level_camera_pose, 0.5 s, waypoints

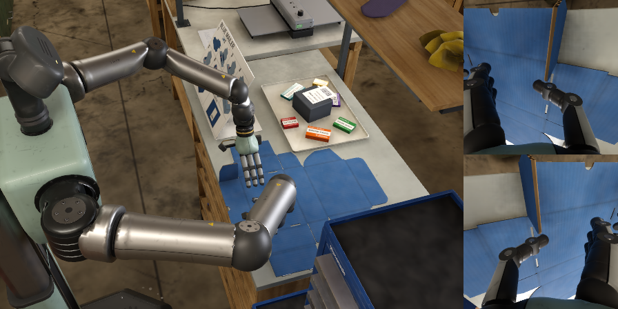R 107 1187 853, -9 94 34, -23 -35 91, 63, tips 0 4 137, 23 84 142, 0 84 142, -23 84 142. L 51 1187 1069, 9 94 -34, -23 35 91, 63, tips 0 -3 138, 23 -84 142, 0 -85 141, -23 -84 141. Base. Camera 1225, 0 72 70, 100 1 0
R527797463491594534477465591063t500500500i500500500m500500500r500500500 L513797517509594466477535591063t500500500i500500500m500500500r500500500 B500500500

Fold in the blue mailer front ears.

R520799460491594534477465591063 L506799514509594466475535590063i500499499m500499500
